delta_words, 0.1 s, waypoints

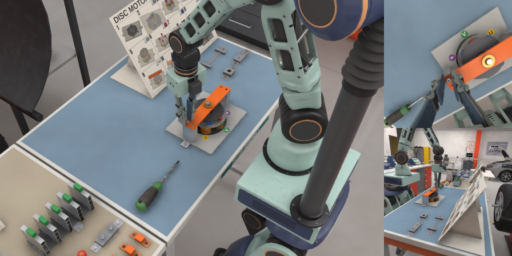R -8 941 890, 0 100 0, 79 0 61, 17. Base. Camera 1039, 1 75 67, 100 -1 0

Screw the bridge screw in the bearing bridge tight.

R left 3 near 5 ccw 41 B500500500
